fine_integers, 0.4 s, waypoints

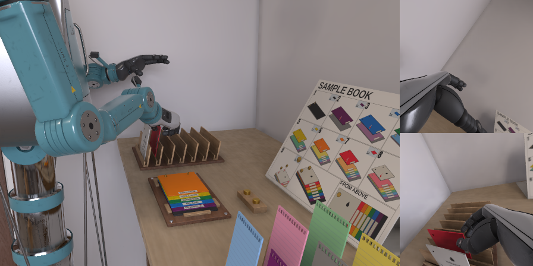R 342 161 106, -11 82 -56, 98 0 -21, 14, tips 15 32 124, 21 62 125, 4 62 125. L 347 293 286, 54 -84 -6, -80 -49 -34, 96, tips 15 12 123, 21 -106 124, 4 -106 125. Base. Camera 151 -943 384, 27 93 -25, 96 -28 -1
34241,16077,10600,-16754,-14962,-6646,1441,1521,3233,12400,2074,6195,12484,365,6151,12500,34677,29336,28551,15761,-12541,17961,9600,1514,1194,12311,2123,-10562,12426,405,-10615,12531,0,0,0

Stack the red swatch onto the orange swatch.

33988,17386,9749,-16760,-14954,-6658,1454,1479,3157,12387,2067,6262,12516,366,6155,12497,34681,29293,28562,15760,-12545,17959,9600,1513,1192,12312,2123,-10561,12426,405,-10614,12531,-23,-13,1
